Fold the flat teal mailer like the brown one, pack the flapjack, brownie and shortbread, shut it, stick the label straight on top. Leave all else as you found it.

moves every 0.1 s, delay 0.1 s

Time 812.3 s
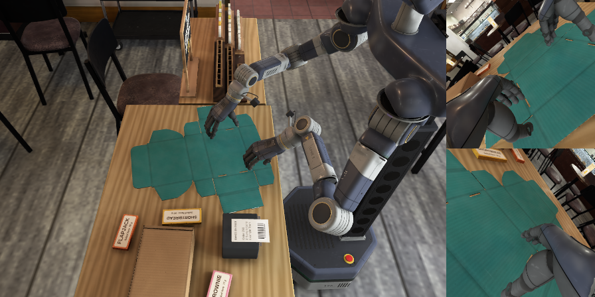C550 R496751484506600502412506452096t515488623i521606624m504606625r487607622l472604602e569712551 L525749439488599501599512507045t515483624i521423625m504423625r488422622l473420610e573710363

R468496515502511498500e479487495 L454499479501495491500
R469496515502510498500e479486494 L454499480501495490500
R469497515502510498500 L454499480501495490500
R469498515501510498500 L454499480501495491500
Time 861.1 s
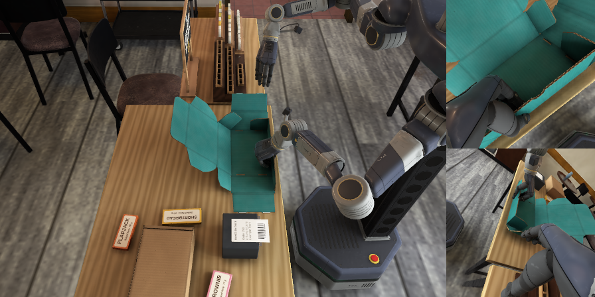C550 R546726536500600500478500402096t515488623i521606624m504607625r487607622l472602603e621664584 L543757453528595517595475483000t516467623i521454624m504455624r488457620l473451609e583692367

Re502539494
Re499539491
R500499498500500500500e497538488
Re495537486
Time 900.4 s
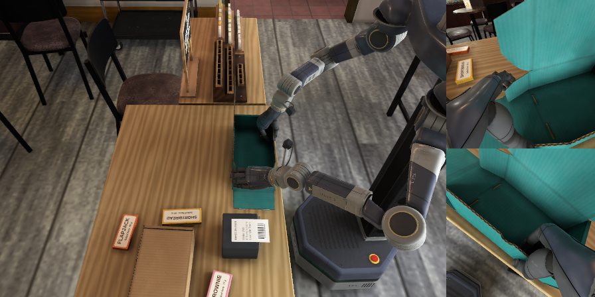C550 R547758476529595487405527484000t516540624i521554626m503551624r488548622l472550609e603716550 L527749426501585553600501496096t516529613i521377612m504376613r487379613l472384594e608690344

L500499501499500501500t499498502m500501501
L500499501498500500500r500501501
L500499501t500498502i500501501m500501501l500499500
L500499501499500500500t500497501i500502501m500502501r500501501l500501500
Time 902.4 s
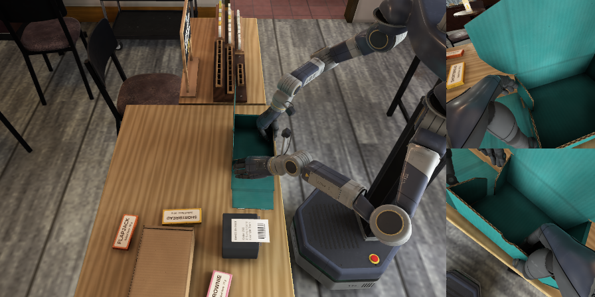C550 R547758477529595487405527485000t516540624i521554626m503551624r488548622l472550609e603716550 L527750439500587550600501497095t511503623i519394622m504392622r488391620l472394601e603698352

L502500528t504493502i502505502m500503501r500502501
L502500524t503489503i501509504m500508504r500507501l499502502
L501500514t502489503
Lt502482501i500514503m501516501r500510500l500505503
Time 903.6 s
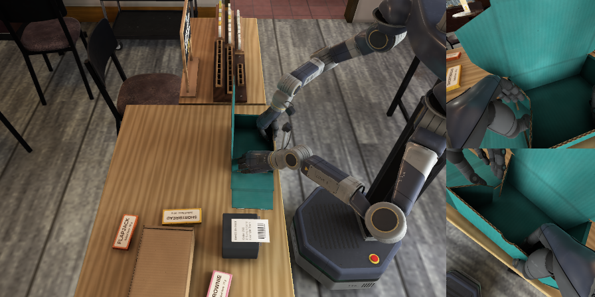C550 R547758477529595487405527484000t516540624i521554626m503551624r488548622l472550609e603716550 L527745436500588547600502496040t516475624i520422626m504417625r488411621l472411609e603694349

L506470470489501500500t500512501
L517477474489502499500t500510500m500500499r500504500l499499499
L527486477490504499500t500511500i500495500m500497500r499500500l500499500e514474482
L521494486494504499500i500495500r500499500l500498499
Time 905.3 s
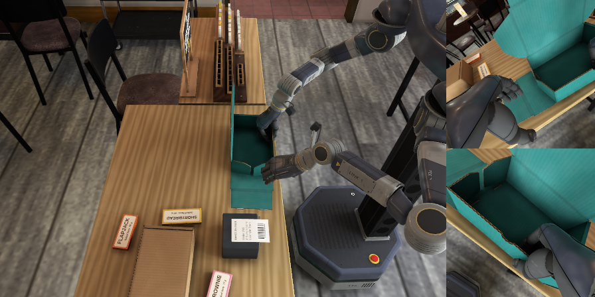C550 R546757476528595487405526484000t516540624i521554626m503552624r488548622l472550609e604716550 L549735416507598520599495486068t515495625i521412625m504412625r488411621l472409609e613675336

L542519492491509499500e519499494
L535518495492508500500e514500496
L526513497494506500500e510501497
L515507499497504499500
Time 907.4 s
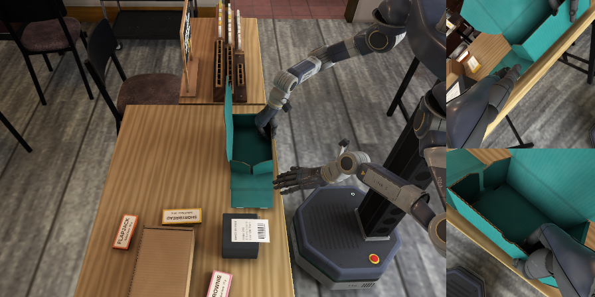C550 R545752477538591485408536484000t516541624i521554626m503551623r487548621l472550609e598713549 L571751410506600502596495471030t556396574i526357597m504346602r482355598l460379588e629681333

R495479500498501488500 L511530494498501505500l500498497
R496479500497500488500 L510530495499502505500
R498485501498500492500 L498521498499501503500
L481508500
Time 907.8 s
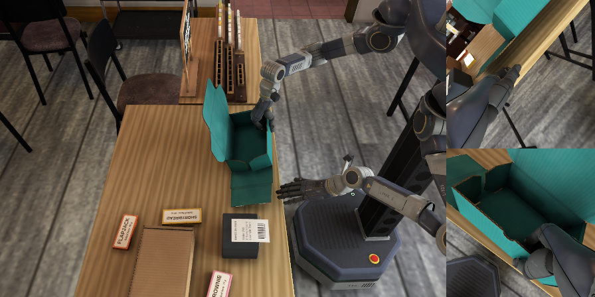C550 R544744476552584482414549483000t516541623i521554626m503551623r487548621l472550609e591709548 L574763408501600500595500470030t556396574i526357597m504347602r482355598l461380588e638688335

R500500501500500499500 L471501502e470499502
L469500503e468496502
R503506501500500504500e505502504 L478497502
R506514500501500509500 L492493500500500501500
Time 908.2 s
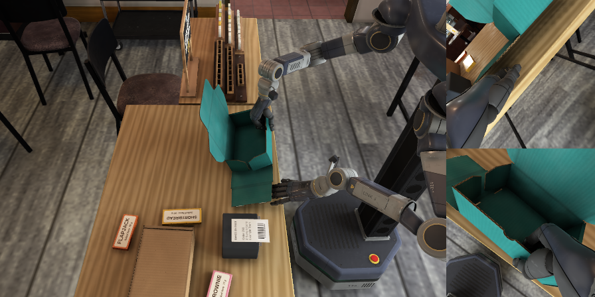C550 R544745477551584482414548483000t516541623i521554626m503551623r488548621l472550609e591708548 L561764409501600500595499470030t555396574i526357597m504347602r482355598l461380588e626689337

R508518500501501512500 L500492500
R509519500500500513500 L501491501m500499499
R508521500500500513500 L500491501
R508521500501500512500i498473486 L499492501m500500499
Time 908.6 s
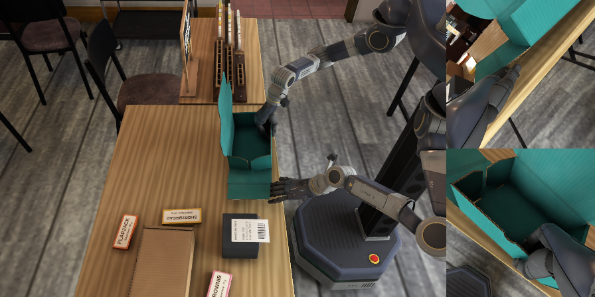C550 R546753476533593482406530484000t516541623i521554626m503551623r488548621l472550609e602716550 L560760408500600500595500470029t555396574i526358598m504346601r482356598l461380588e626687336

R506515500501500508500 L499494501i501499498m500501501
R504508501 Lm500499498
Li502497497m500499499
Li502497497
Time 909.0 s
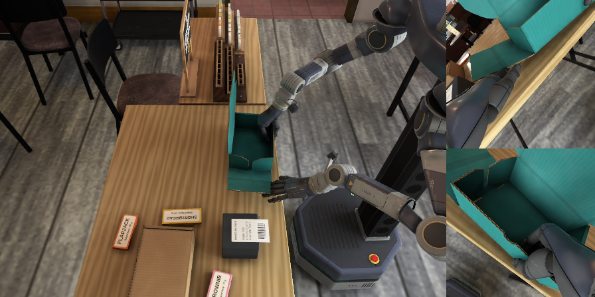C550 R547756476524595482404521484000t517541623i521555626m503551623r488547621l472550609e608718550 L560759408500600500595500470029t555396574i526358599m505346601r482356598l461380588e625686336

Li502497496
Li502498497e504503500
Li502496495e513515503
Rt503538478r501497499 Li502496495e521525507
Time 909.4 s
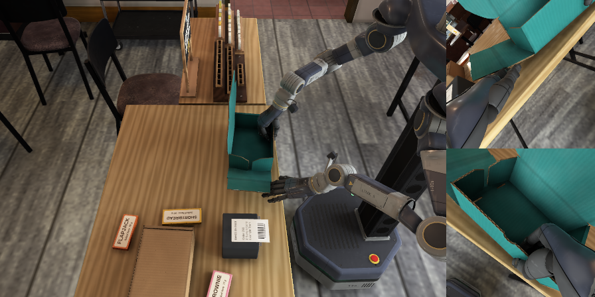C550 R547756476524595482404521484000t517541623i521555626m503551623r488547621l472550609e608718550 L560759408500600500595500470029t555396574i527359599m505346602r482356598l461380588e627689336

Li502495494e524529510
Le523529512
Li501496495e522529515
Le517522513
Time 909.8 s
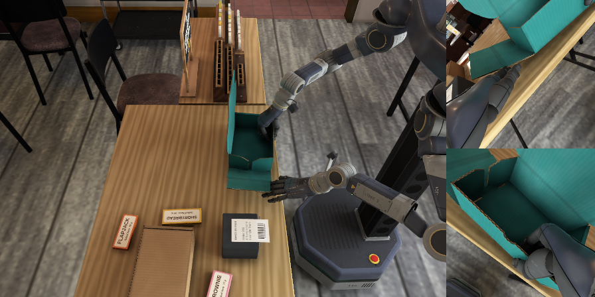C550 R547756476524595482404521484000t517541623i521555626m503551623r488547621l472550609e608718550 L560759408500600500595500470030t555396574i527356597m505346602r482356598l461379588e637701342

hold
hold
L500498500500501500500
L498495497500506500500
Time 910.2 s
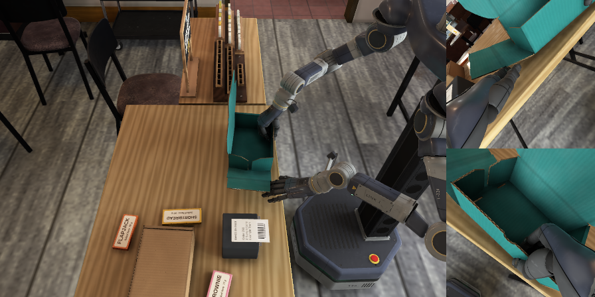C550 R547756476524595482404521484000t517541623i521555626m503551623r488547621l472550609e608718550 L560759408501600500595499470030t555396574i527356597m505346602r482356598l461379588e639703343

L495491494500512501500
L493489491500515501500
L491487490501517501500
L491486489501518501500
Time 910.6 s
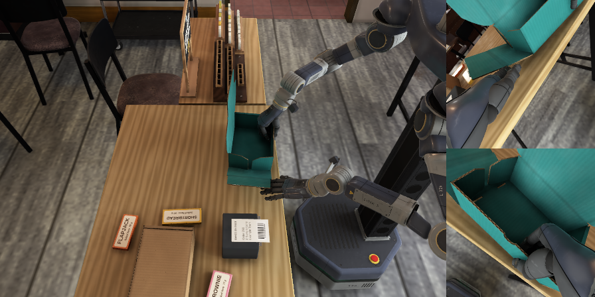C550 R547756476524596482403521484000t517541623i521555626m503551623r488547621l472550609e608718550 L558756405501600499588499453030t555396574i528357597m505346602r482356598l461379588e635694338

L490486489501518501500i499497496
L490486492501518500500
L489486494501517501500
L488486498501517501500
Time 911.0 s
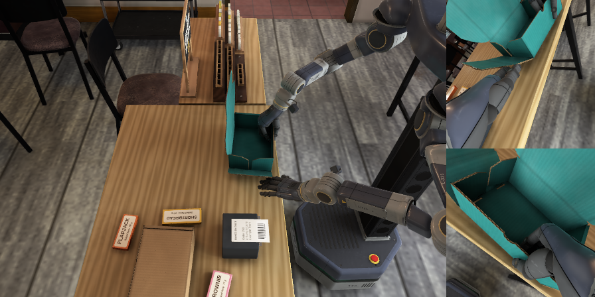C550 R547757476524595483404522484000t517541624i521554626m503551623r488547621l472550609e608718550 L552750400500600500569500428030t555396574i526355595m505346602r482356598l461379588e624671333

L488486502500518500500
L488486504500519500500i501499499
L488486504500518500500
Rt502538478m502493497r500498499 L488487507501518500500e478503508
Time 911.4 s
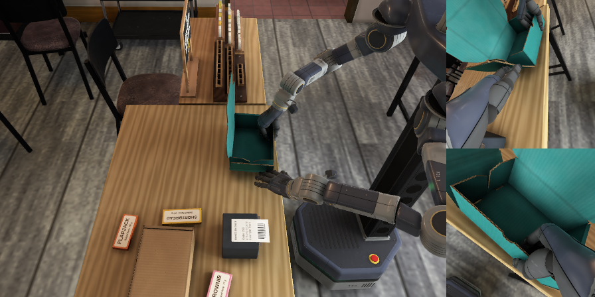C550 R547757476525595483404522484000t517541624i521554626m503551623r488547621l472550609e608718550 L547745400500600500550500413030t555396574i526355595m505346602r482356598l461379588e620673334

L487489511501518500500i501499499e474502510
L486490515500518500500
L486490519500518500500i501500499
L489491523500516501500
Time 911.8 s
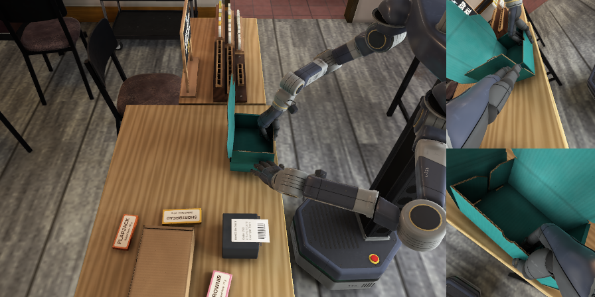C550 R547757476525595483404523484000t517541624i521554626m505552624r488547621l472550609e608718550 L540739406500600500521500402030t555396574i527355595m504347603r482356598l461379588e606674340

L492493527500512501500i500501501
L497502529500507500500m500499498e479501514
L501512529i499501502m500498498e483504513
L502520524m501497496e488509511
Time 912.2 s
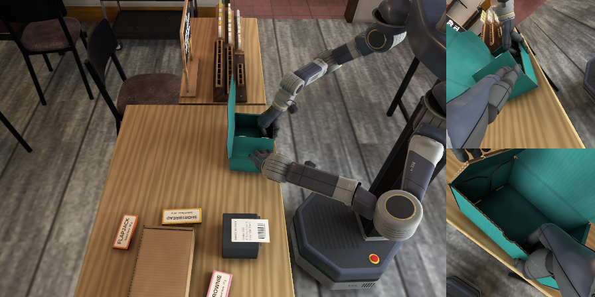C550 R547757477525595484404523484000t517541624i521554626m505552624r488547621l472550609e608718550 L537740418500600501509501400029t555396574i527356596m503348604r482356598l461379588e597675346

L502522516m501497497
L502515507m501498497
hold
Lm501500499
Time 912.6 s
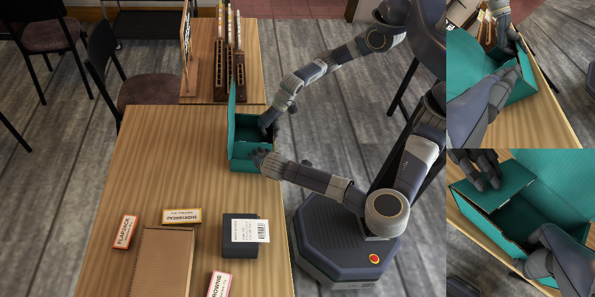C550 R547757477526595483404523484000t517541624i521554626m505552624r488547621l472550609e608718550 L537746422500600501509501400031t555396574i526357597m504344599r482356598l461379588e595679348

Lm501502502
R501500500 L501499499m501501501
L501491491
L501481480m501501502
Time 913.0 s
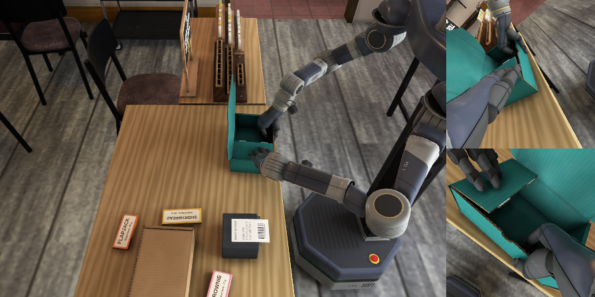C550 R547757476526595483404523484000t517541624i521554626m505552624r488547621l472550609e608718550 L537745421500600501509501400031t555396574i526357597m504343597r482356598l461379588e596678347

L501474470m501502503
L502470465m501503504e514484487
L504471463500499500500m501504505e517482486
L505475461500498500500m500504505e520485486
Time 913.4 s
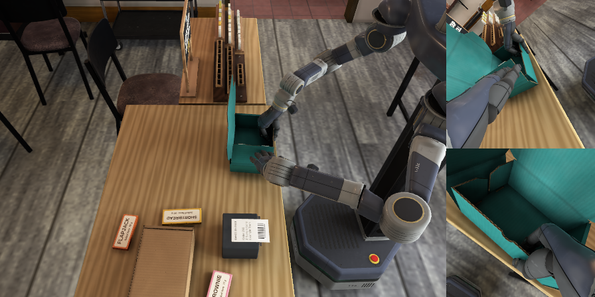C550 R547757476526595483404523484000t517541624i521554626m505552624r488547621l472550609e608718550 L538733406499600501510501400030t555396574i526357597m505346602r482356598l461379588e603672341

L506479463499498500500m499501501
L506483469499498500500m499499499
L504490482
Lm500499499
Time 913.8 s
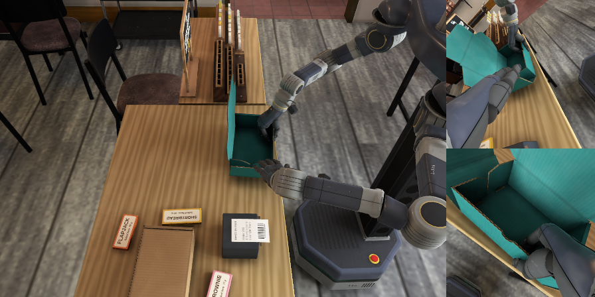C550 R547757476526595483404523484000t517541624i521554626m505552624r488547621l472550609e608718550 L540726393499600501513501401029t555396574i526357597m504347603r482356598l461379588e610669337

Ri498472485m499492495r500499500
hold
hold
L501499500
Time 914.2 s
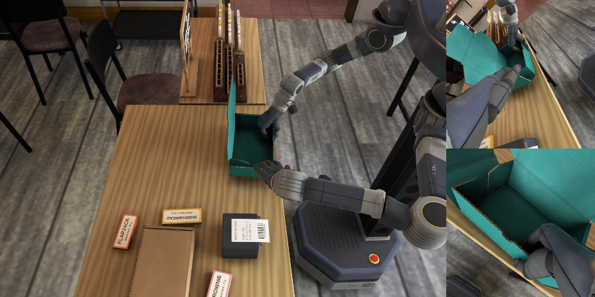C550 R547757476526595483404523484000t516541624i520554626m503551623r487548622l472550609e608718550 L540726393499600500513500401029t555396574i526357597m504347602r482356598l461379588e611669337

Ri498472485m502493497r501498499 Lt502501501i500501501l499497496
Lt517517510i499508509m500505505r501501501l499498498
Lt522545528i497521519m500516514r502509509l501500500
Lt503572542i496528522m500530519r503517514l505508508
Lt461588540i496527517m500539517r504532520l509512512
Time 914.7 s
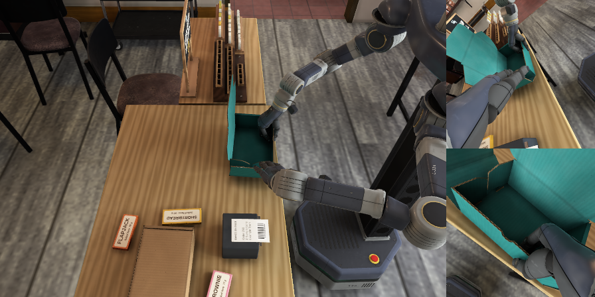C550 R547757476526595483404523484000t517541624i521554626m505552624r488548621l472550609e608718550 L540725393499600500513500401045t576424593i524371611m504358613r483361604l461378587e611669337

Lt444569523i497518509m500529509l509512511
Lt454542505i499509504r502518508l506508507
Lt477520497l503505504
Lt490509497l502504503
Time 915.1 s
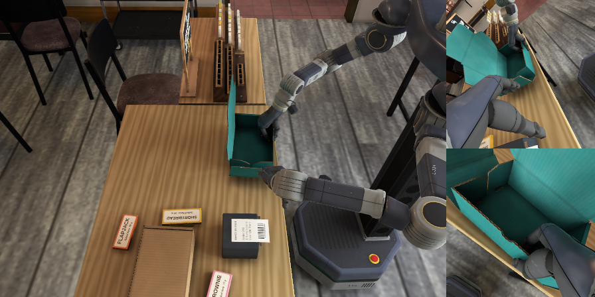C550 R547757476526595483404523485000t517541624i521554626m505552624r488548621l472550609e608718550 L540725393499600500512500401096t521506625i521394624m504393625r487391621l471392600e611669337

L498499503t496493500i500507501m500508500r500509500l501507504
L492499507502501500500t498487501i500512501m500513500r500512500l501510505
L483498513503502500500t499486501i500513501r500512500
L474497519505502500500t500489500i500511500m500511500r500513500e473503515
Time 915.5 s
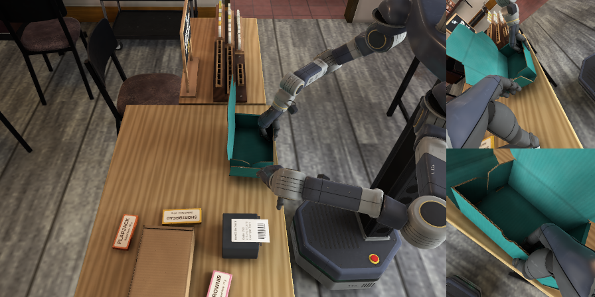C550 R547757476526595483404523485000t517541624i521554626m505552624r488548621l472550609e608718550 L538725394500600502512502401081t515500625i521405626m504403626r487403621l472402605e606670339

L473497521505502501500t500496500i500504500m500510500r500506500l501508503
L478498516504502501500t500497500i500503500m500505500r500505500l500508503
L487498510t500499500i500499500m499500500r500503500l500506502
L495499504t500491500i500504500m499500500
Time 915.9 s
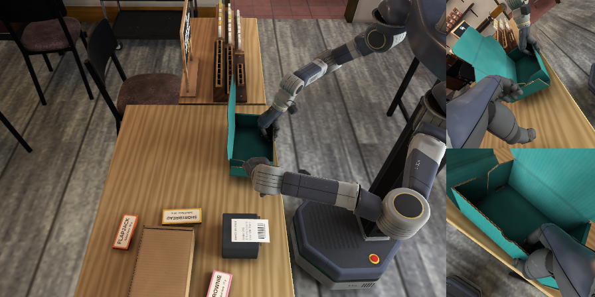C550 R547757476526595483404523484000t517541624i521554626m505552624r488548621l472550609e608718550 L527724402499600509509509401066t515493625i521412626m504413626r487412621l472411609e597672345

L500499501t500499500i500501500m500502500
Lt500493500i500504500m500504500
Lt500503500i500501500m500502500
hold
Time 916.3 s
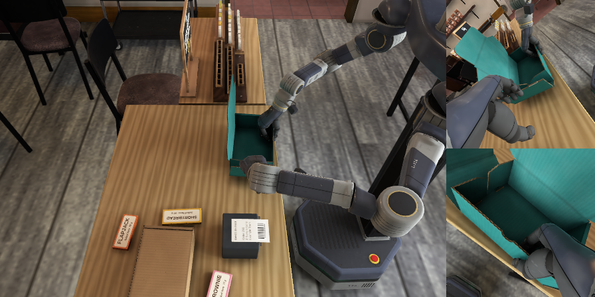C550 R547757476526595483404523485000t517541624i521554626m505552624r488548621l472550609e608718550 L526724403499600509509509401058t515488625i521415626m504415626r487414621l472412609e597672345

L501499500500501500500
L502499501
L502499501
hold
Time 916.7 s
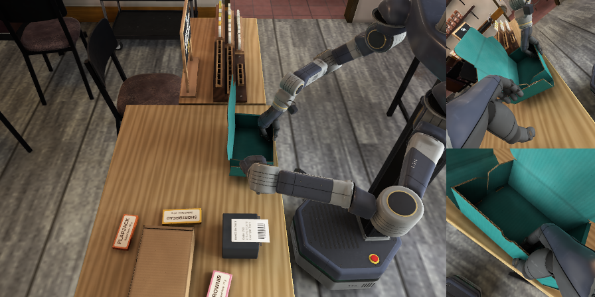C550 R547757476526595483404523484000t517541624i521554626m505552624r488548621l472550609e608718550 L526724403499600509508509401061t515491625i521415626m504415626r487414621l472412609e596672345

hold
L501511496502499500500
L501522492504499501500
L501528491506500501500e503520502
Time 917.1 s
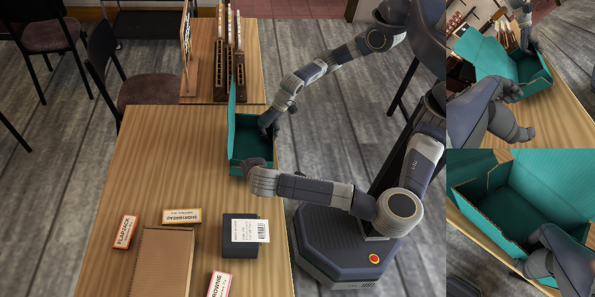C550 R547757476526595483404523484000t517541624i521554626m505552624r488548621l472550609e608718550 L526729401499599512508512401061t515491625i521415626m504415626r487414621l472412609e598676345

L500527495506501500500
L501514511503503500500
L502498527501505500500
L502490535500505500500e485495510
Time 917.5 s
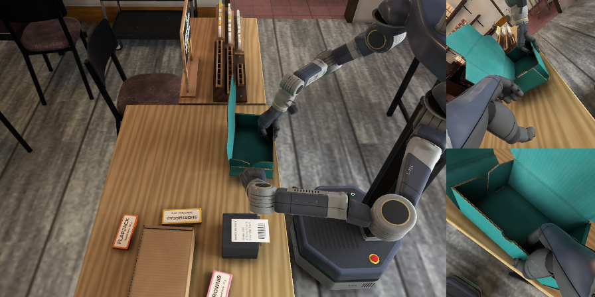C550 R547757476526595483404523485000t517541624i521554626m505552624r488548621l472550609e608719550 L526735405499598518504518402061t515491625i521415626m504415626r487414621l472412609e596681348

L503489537500505500500e485493510
L504493537500504501500e486498511
L504498537e488501511
L504502537500501500500e488502512
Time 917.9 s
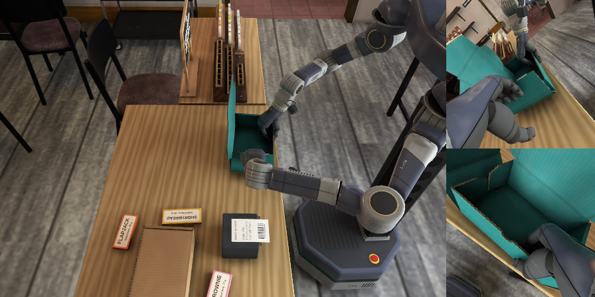C550 R547757476526595483404523484000t517541624i521554626m505552624r488548621l472550609e608718550 L527733422500598518499518402061t515491625i521415626m504415626r487414621l472412609e591679352

L504506536501501500500e489505513
L504512529502500500500e492510512
L503518521502500500500e495513511
L503520516e496512510
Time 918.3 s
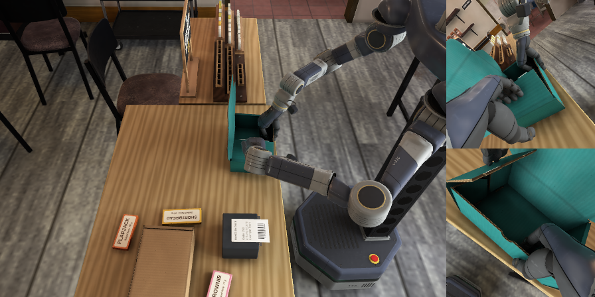C550 R547757477526595483404523484000t517541624i521554626m505552624r488548621l472550609e608718550 L528738435501598520498520402062t515491625i521415626m504415626r487414621l472412609e587683357

L503520515498500500500
L502518514492500501500
L502516514487500501500
Rt504538478m500491496r500499500 L502513510485500501500
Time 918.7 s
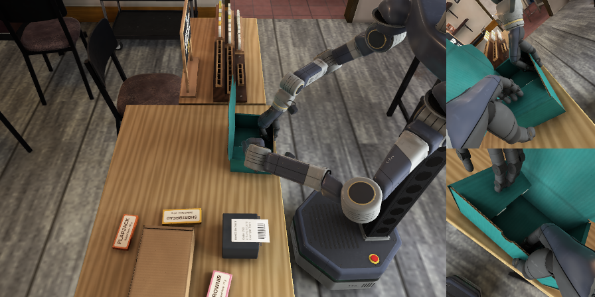C550 R547757476526595483404523484000t517541624i521554626m505552624r488548621l472550609e608718550 L529746441500600510498510400061t515491625i521415626m504415625r487414621l472412609e583683362

L501510505487500501500m500499500
L501505502492499500500
hold
hold
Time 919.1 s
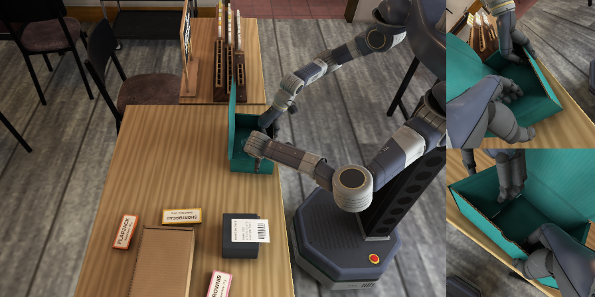C550 R547757477526595483404523484000t517541624i521554626m505552624r488548622l472550609e608718550 L529748442500600497498497400062t515491625i521415626m504414625r487414621l472412609e579679365

Lm501501501
L501501499t500498500i500504500m500500501r500504500l500505500
L501502499498501500500t500497500r500505500l500506500
L501503500497502500500t500496500i500504500r500505500l500505500e495495506
L500504500496502500500t500497500i500499500r500505500l500505500
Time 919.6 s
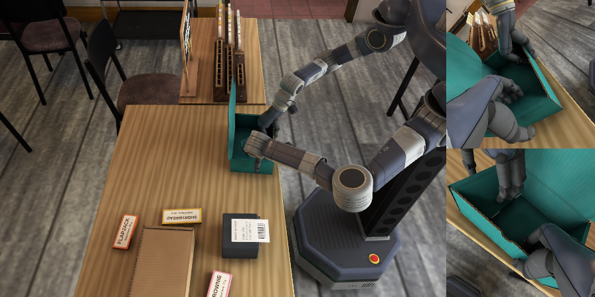C550 R547757476526595483404523484000t517541624i521554626m505552624r488548622l472550609e608718550 L529749442500600495497495400060t515489625i521417626m504413626r487418621l472417609e578678366

L500504499496501501500t500496500r500505500l500505500
L501503500497501501500r500499500l500505500
L501503500497501500500t500496500r500499500l500505500
L500504499496502500500t500496500l500505500
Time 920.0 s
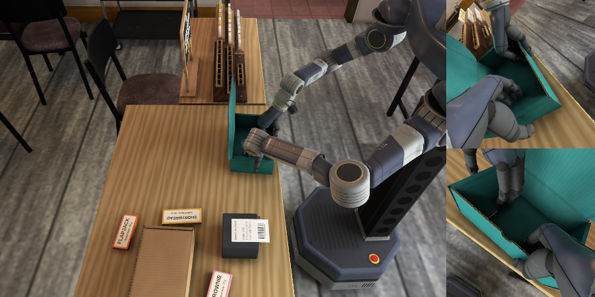C550 R547757476526595483404523484000t517541624i521554626m505552624r488548622l472550609e608718550 L529750441499600491496491400056t515486625i521416626m504413626r487421621l472423609e577677367

L500504499496502500500t500496500l500505500
L501503500496501500500t500496500l500505500
L501503500496501500500t500496500l500505500
L501504500496501500500t500496500l500505500
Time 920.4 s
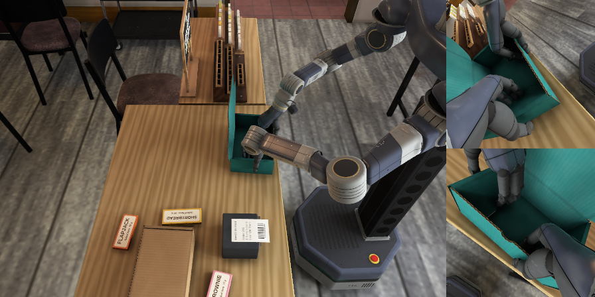C550 R547757476526595483404523484000t517541624i521554626m505552624r488548622l472550609e608718550 L528752441499599485493485401051t515480625i521415626m504413626r487419621l472430609e575675370

Rm500491495r500498499 L500504500497501500500t500496500l500505500
L500503500497502501500t500496500l501505500
L501503499496502501500t500495500l501499500
L501504499496501500500l500498500
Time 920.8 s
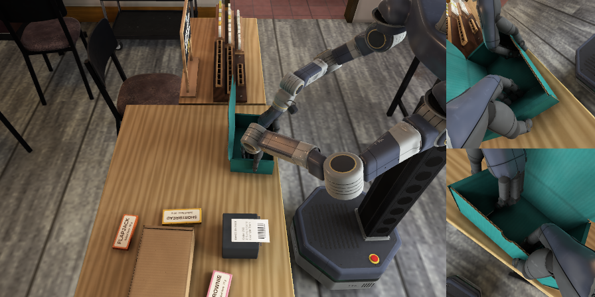C550 R547757476526595483404523484000t517541624i521554626m505552624r487548622l472550609e608718550 L528753441497598480491480402046t516476625i521415626m504413626r487420621l472435609e574675373

L500504499497501500500t499495500
L500503498498501500500t500493498i500504500m500503499r500501500l500485500
L501502497498500500500t500494498
L501501497t500495498i500506499m500503499r500502500
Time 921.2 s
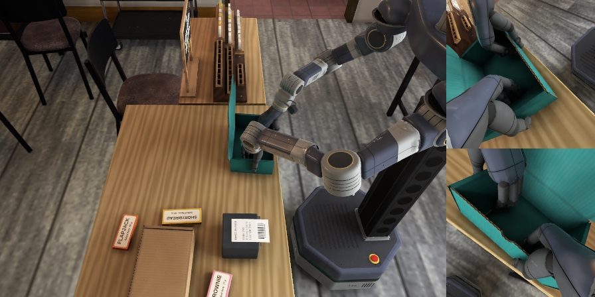C550 R547757476526595483404523484000t517541624i521554626m505552624r487548622l472550609e608718550 L528755440497597476489476404040t515471624i521416626m504415625r487420621l472425610e573674374

L501501497t500496499i500506500m500502500r500502500l500498500
L501501496t501495499m500502500r500501500
L501501496t501495499i500505500m500502500r500501500
L500499496503500500500t501496499i500506499m500502500r500501500l500499500
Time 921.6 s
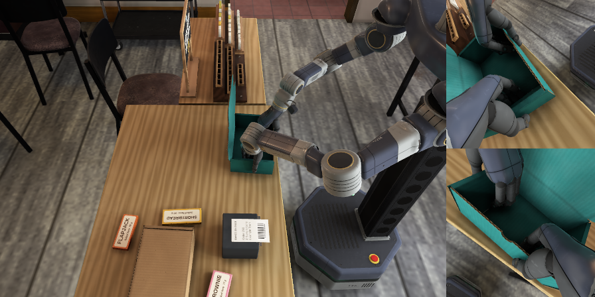C550 R547757476526595483404523484000t517541624i521554626m505552624r487548622l472550609e608718550 L528755439497597475490475404033t515466623i521419626m504418625r487421621l473419609e574675373

L500498496508500499500m500502500
L500497495510500499500t500495499m500502500r500501500e508510489
L501497495510500499500t500495499i500504500r500501500e508509489
L500497496510500499500l500499500e509510490
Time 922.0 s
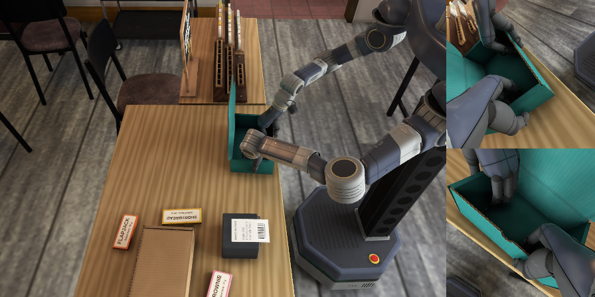C550 R547757476526595483404523484000t517541624i521554626m505552624r487548622l472550609e608718550 L528755438498599487489486401027t516463622i521421625m504420625r488422621l473418609e577679369

L500497496510500499500t500497499i500505500m500502500r500501500
L500497496510500499500t500496499i500506500r500502500
L501498496510500499500t500495498i500507499m500503499
L500498495510500499500t500494498i500507499r500502500
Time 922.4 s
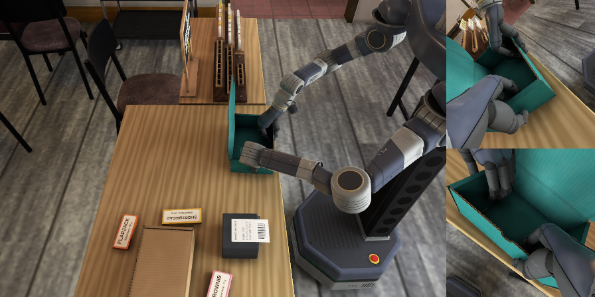C550 R547757476526595483404523484000t517541624i521554626m505552624r487548622l472550609e608718550 L528754437500600502489502401023t516460622i521422625m504421625r488423621l473418609e581684365

L500497495510500499500t500494498i499508499m500503500r500502500
L500497496510500499500t500493498i499508499r500503500
L500498496510500499500t500493498i500509499m500504500
L500498497t500492497i500510499r500504499
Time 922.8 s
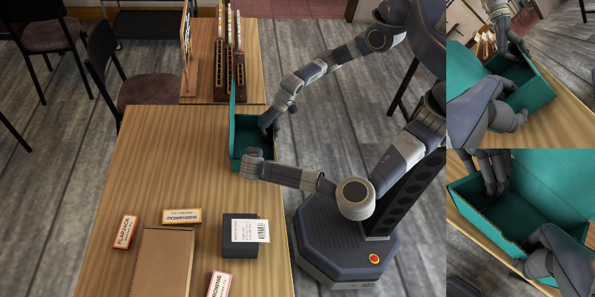C550 R547757476526595483404523484000t517541624i521554626m505552624r487548622l472550609e608718550 L528753436501599516489516402020t516457621i521422625m504422625r487424622l473417609e584689364

Lt500491496i500511498m500505498
Lt500490496i500512498m500505499r500504499
Rt503538478r501497499 Lt500489496i500512498m500505499
Lt501488495i499513498
L500499502494499501500t501487494i499514498m500506499
